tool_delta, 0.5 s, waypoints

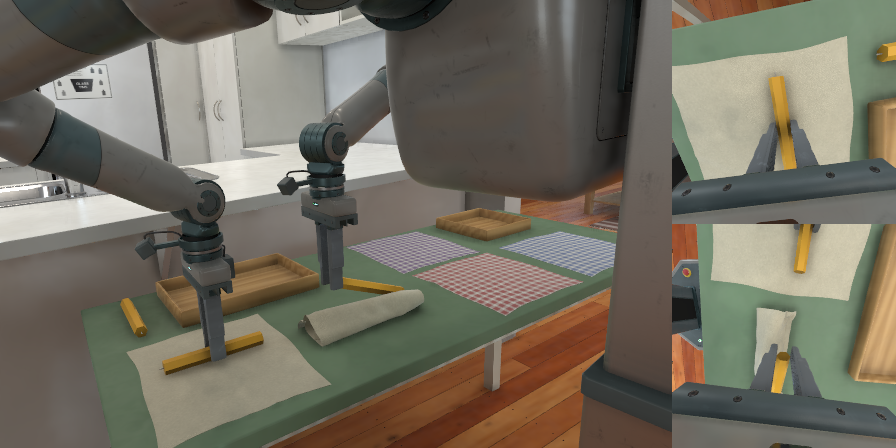R -24 323 818, 0 100 0, -51 0 86, 24. L -227 394 707, 0 100 0, -52 0 86, 24. Base. Camera 413, -1 25 97, 100 5 0

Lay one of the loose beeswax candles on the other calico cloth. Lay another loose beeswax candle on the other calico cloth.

R501554521499500500495 L500500500500500500495 B500500500
